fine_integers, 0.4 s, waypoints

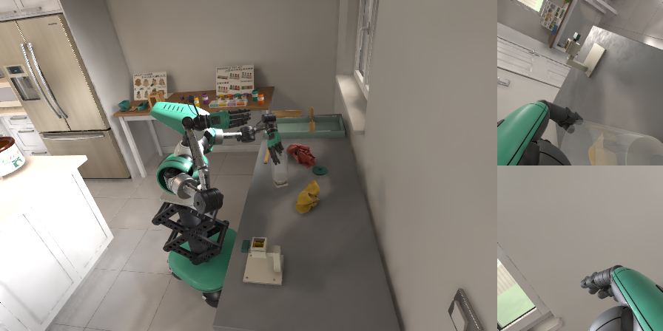R 405 -115 536, 54 82 -20, 84 -50 21, 96, tips 15 -12 123, 21 106 124, 4 106 125, -13 107 122, -28 104 102. L 555 21 215, 39 -14 -91, 9 99 -11, 87, tips 15 4 125, 24 -100 126, 6 -96 125, -10 -41 57, -22 -41 52. Base. Camera 687 -1242 992, -19 82 -54, 98 16 -12
40491,-11531,53591,-17476,-12089,-16027,9600,1495,-1204,12306,2112,10565,12424,395,10633,12532,-1255,10668,12163,-2813,10437,10222,55519,2114,21480,973,27318,-1828,8707,1522,402,12491,2399,-9995,12618,621,-9615,12529,-995,-4112,5676,-2177,-4112,5161,0,0,0

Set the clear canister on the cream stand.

40443,-11560,53613,-17472,-12088,-16032,9600,1492,-1200,12307,2112,10562,12425,393,10631,12533,-1256,10666,12164,-2814,10435,10224,51166,-294,29145,1471,27251,-1980,7266,1498,-1252,12742,2285,-9402,12757,592,-8554,12496,-992,-4352,5551,-2131,-4091,5178,1,15,5
